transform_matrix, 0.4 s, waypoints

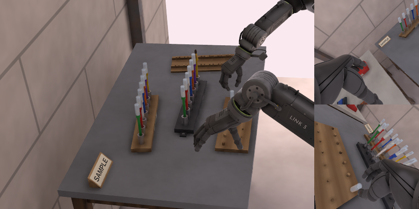R 404 -207 878, 0 0 -100, 83 56 1, 25, tips 12 21 104, 20 58 105, 6 58 105, -9 34 55, -18 33 50. L 363 437 1117, 0 0 -100, -100 0 0, 81, tips 13 10 103, 18 -89 104, 3 -90 105, -11 -90 102, -24 -88 86. Base. Camera 217 1435 1929, 23 -80 -56, -97 -22 -9
right matrix: -0.561 0.828 0.003 0.404 0.828 0.561 0.005 -0.207 0.002 0.005 -1.000 0.878; gripper: 0.025; thumb: 0.012 0.021 0.104; index: 0.020 0.058 0.105; middle: 0.006 0.058 0.105; ring: -0.009 0.034 0.055; little: -0.018 0.033 0.050
left matrix: 0.000 -1.000 -0.001 0.363 -1.000 0.000 -0.001 0.437 0.001 0.001 -1.000 1.117; gripper: 0.081; thumb: 0.013 0.010 0.103; index: 0.018 -0.089 0.104; middle: 0.003 -0.090 0.105; ring: -0.011 -0.090 0.102; little: -0.024 -0.088 0.086
base: 0.000 0.000 0.000

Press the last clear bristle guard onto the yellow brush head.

right matrix: -0.562 0.827 0.002 0.404 0.827 0.562 0.004 -0.207 0.002 0.004 -1.000 0.867; little: -0.017 0.033 0.050
